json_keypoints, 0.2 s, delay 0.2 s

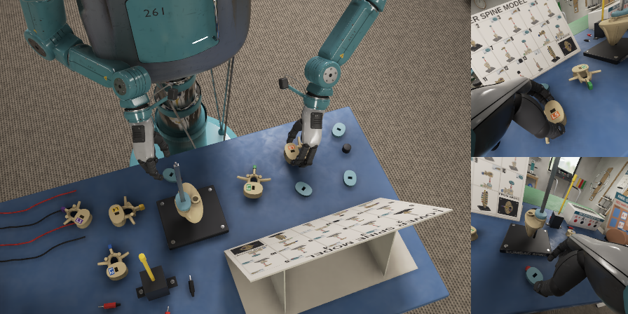R 317 -111 57, 17 30 -94, 87 -49 0, 33, tips 15 14 124, 15 80 125, 6 44 74. L 367 224 24, -3 -34 -94, -99 11 0, 49, tips 15 -15 125, 24 -79 126, 6 -79 125. Base. Camera 921 -142 1151, -45 17 -87, 32 95 1
{"right": {"points": [296.4, -147.1, 170.0, 293.6, -98.4, 57.2, 339.8, -124.2, 57.3], "thumb": [15.0, 13.7, 124.3], "index": [15.1, 79.7, 125.2], "middle": [6.5, 43.5, 74.4]}, "left": {"points": [370.8, 265.0, 136.9, 332.5, 227.9, 24.0, 401.0, 220.6, 24.2], "thumb": [15.2, -14.9, 124.6], "index": [23.8, -78.9, 125.5], "middle": [6.4, -78.5, 125.4]}, "base": [0.0, 0.0, 0.000]}

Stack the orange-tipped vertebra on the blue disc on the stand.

{"right": {"points": [296.5, -147.1, 170.0, 293.6, -98.4, 57.2, 339.9, -124.2, 57.3], "thumb": [15.0, 13.3, 124.4], "index": [15.2, 79.9, 125.2], "middle": [6.6, 43.5, 74.7]}, "left": {"points": [371.0, 265.1, 137.0, 341.7, 227.1, 24.1, 392.2, 221.7, 24.2], "thumb": [17.1, -38.1, 120.2], "index": [22.8, -65.5, 123.4], "middle": [6.4, -67.4, 122.7]}}
